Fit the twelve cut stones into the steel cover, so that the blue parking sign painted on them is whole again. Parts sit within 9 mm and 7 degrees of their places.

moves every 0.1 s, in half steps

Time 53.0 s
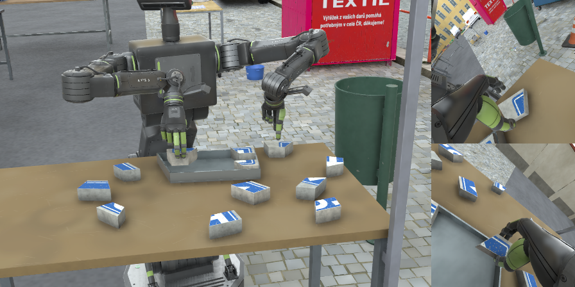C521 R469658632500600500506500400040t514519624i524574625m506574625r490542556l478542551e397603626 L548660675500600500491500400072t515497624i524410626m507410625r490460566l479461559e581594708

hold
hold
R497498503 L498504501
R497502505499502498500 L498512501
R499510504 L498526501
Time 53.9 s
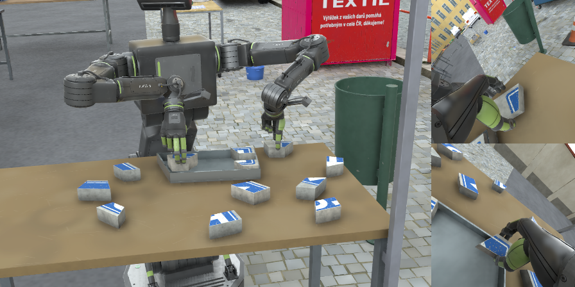C521 R469664633500600497505497400040t515519624i524574625m506574625r490543556l478542551e398607626 L548670674500600500491500400070t515496624i524411626m507411626r490460566l479461559e581599706

R497524505487500500500 L499508503i500511500m500512500
R497520505489500499500 L499502503t500489500i500510500m500506500
R497514503491500499500 Lt500496500i500500499m500501499
R499508503 Lt501484498i499504499m499506498r500500498l500499498
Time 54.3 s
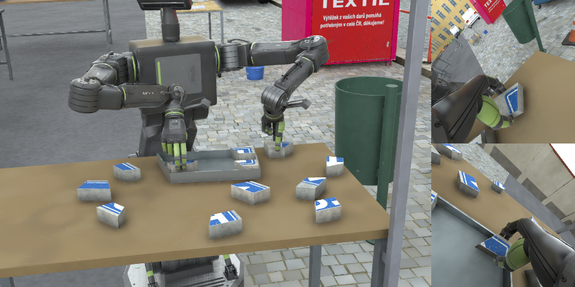C521 R469669633501599489505489401040t515519624i524574625m506574625r490543556l478542551e401610626 L548671674500600500491500400055t515489625i524420626m507419626r490460566l479461559e581599706

R499504503 Lt502473495i499509499m499511497r500500497l500500497
Lt502472495i499512499m499513497
Lt502471494i499516498m500517496r500500497l501500498
Li499517498r500500497l501499498
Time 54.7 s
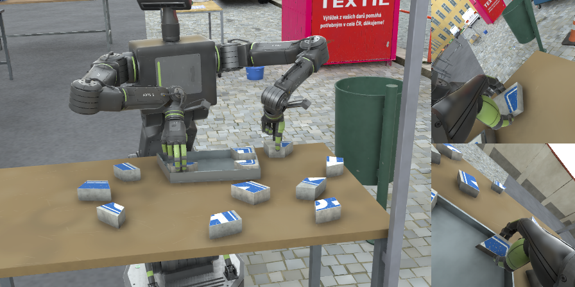C521 R469670633501599489505489401040t515519624i524574625m506574625r490543556l478542551e401611626 L548671674500600500491500400052t515486624i523419625m506419625r490460562l479461556e581599706

L498498501l501499498
R498498501t502522495i499489498m500489497 Lr500500497l500500498
Rt501507499i499496499m500496499 Li499515498l500500498
R497500499t500499500i500501500m500501500
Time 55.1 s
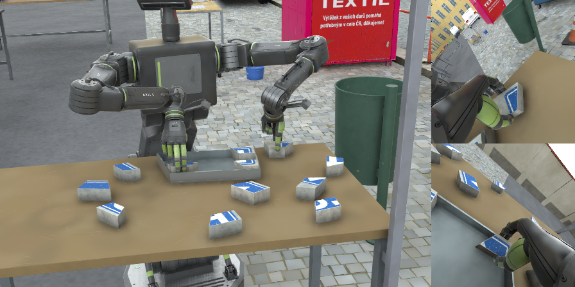C521 R469670633501599489505488401041t515518624i524575625m506575626r490543556l478542551e401611626 L548671674500600500491500400052t515487625i524420625m507420625r490460559l479460553e581599706

R499500496t500497500i500503500m500503500 Lr500499498l500499498
R497498492t500495500i500505500m500505500
R498496494t500493500i500508500m500508500r500498503l500498504 L498490501
R497494499t500494500i500505500m500505500r500499503l500499503 L496478501r499499499l500499499
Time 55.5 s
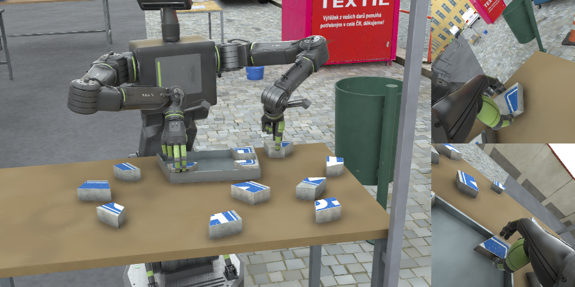C521 R469670631501599489505489401054t515512624i524582626m506581626r490542558l478541553e400611626 L548670674500600500491500400052t515487625i524420625m507420625r491459558l479459552e581599706

R498488501t500497500i500502500r500498507l501498506 L492456501e496474501
R495476497500502500500t500498500i500502500m500502500r500500504 L483438499
R484456484500506500500r500500504l500500503e480466503 L456430494r500499499
R471442463502512499500r500500502l500500502e463442508 L426438487500498500500
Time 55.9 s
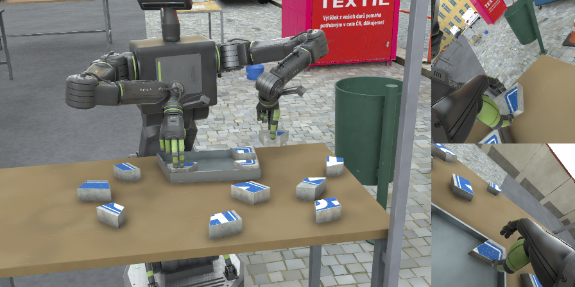C521 R467663629500599489502489401059t515510624i524584626m506584626r490541563l479540557e399607626 L541659673500600500491500400052t515487625i524420625m507420625r490458557l478458551e580594705

R454446433504522499500r500500502l500500502e441442513 L399460481500496500500
R437460407504532501500e430462517 L383482478500494500500
R425474390504536501500r500499501e430486519 L374494477500494500500
R421484385506538498500r500499501e437502519 L374498477500494500500
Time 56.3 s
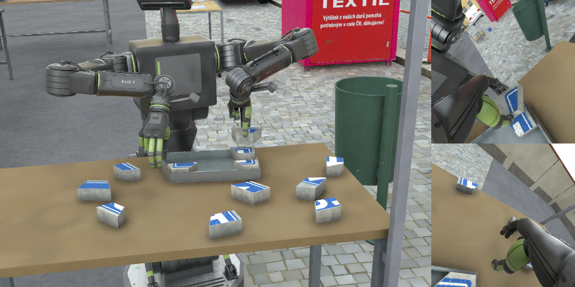C521 R453655608498600493479493403060t515509624i524584626m506584626r490541565l479539559e385599629 L516655668500600500495500400052t515487625i524420625m507420625r490458556l478458551e568590690

R421492383506540498500e453502516 L374496477500494500500
R421500383504540499500 L375496479498494501500
R421508385504540499500 L375498479499494503500e409504438
R425514388504538499500 L375500479499494503500e401506443
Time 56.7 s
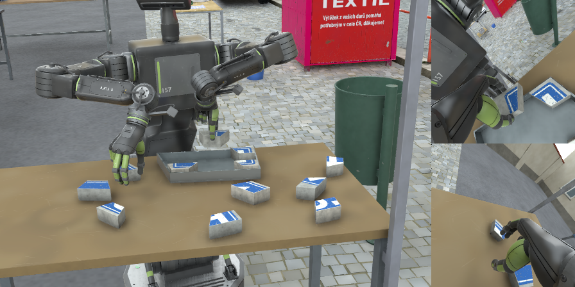C521 R436657582499600499451498413060t515509624i524584626m506584626r490540566l479539559e377600632 L489655663500600501499501400052t515487625i524420625m507420625r490458556l478458551e550590674

R435516401501532497500 L376500476498494501500e397508450
R449516422499526498500 L379502477498494501500e399518458
R468512454500518500500e513518494 L395504482499494503500e415538465
R487504479 L418506487e432550474
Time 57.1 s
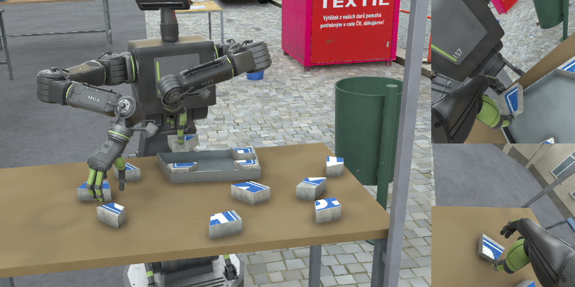C521 R426660568500600501437501422060t515509624i524584626m506584626r490540566l479539559e378603631 L464657658501600500503500400052t515487625i524420625m507420625r490458556l478458551e528594665

R498500494498504501500 L451504491e457540485
L476500498498498501500e478526492
L494498500
hold
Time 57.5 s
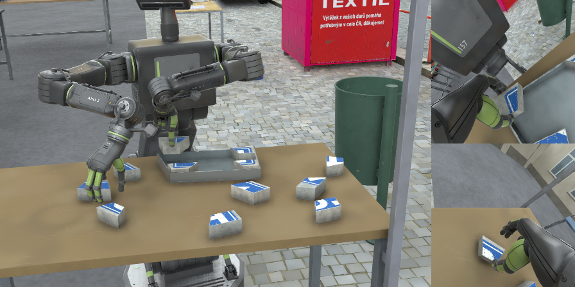C521 R426660567500600500436500423060t515509624i524584626m506584626r490540566l479539559e379604631 L459658657500600500504500400052t515487625i524420625m507420625r490458556l478458551e523600663

hold
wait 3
R503496503 L503496503
hold
R503496503 L503496503
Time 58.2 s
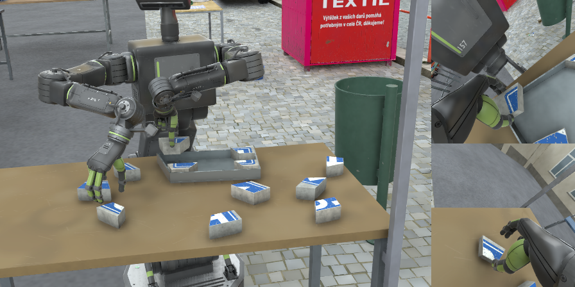C521 R426660567500600500436500423060t515509624i524584626m506584626r490540566l479539559e379604631 L460658657500600500504500400052t515487625i524420625m507420625r490458556l478458551e523600663

hold
R501496504
hold
R501500504 L501496504
R501508504500498500500 L501498504501500502500e502512499
R501520504 L501504504501498502500e504522499
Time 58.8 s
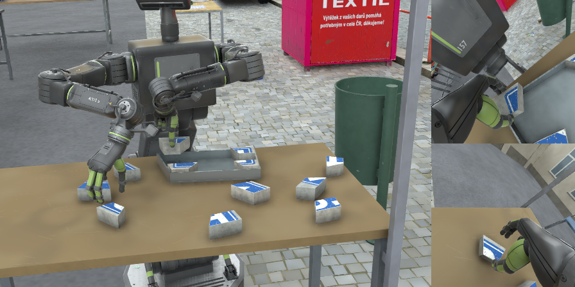C521 R427661567500600500437500423060t515509624i524584626m506584626r490540566l479539559e379604631 L460658657500600500504500400052t515487625i524420625m507420625r490458556l478458551e523601663

R501536504500498500500 L501512504501498502500e504526499
R503542503 L501518504e504532499
R503538503 L499522504501500502500e501542497
R501526504t500512500i500488500m500488500e502508499 L499524504503500501500e497544499
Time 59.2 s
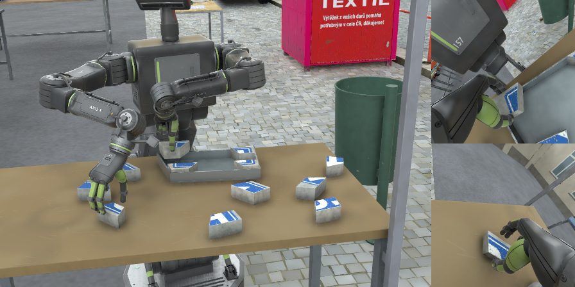C521 R427669567500600500437500422060t515509624i524584626m506584626r490540566l479539559e379608631 L459662658498600501505501400052t515487625i524420625m507420625r490458556l478458551e524608663

R501514504e504510499 L499526504504500501500e491532499
R501504504t500511500i500488500m500487500 L497520505
Rt500501500i500499500m500499500 L497514505502500499500t503470493i498515498m499515497r500499499
Rt501510498i499495499m500496498r500500499l500500499 L499510503
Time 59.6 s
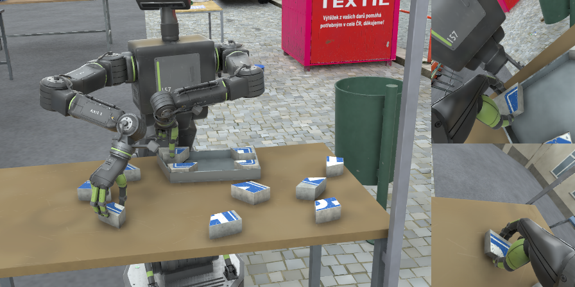C521 R427672567500600500437500422043t515516625i524574626m506574626r490540566l479539559e379609630 L459668658499600503505503400052t515487625i524420625m507420625r490458556l478458551e523613663

Rt502522495i499491498m500491496r500500497l500500497 L501504502
Rt502529492i498486497m499486495l501500497 L501500504
Rr500500497 L501498504
Rt502529492i499484496m499485495r500500497l501501498
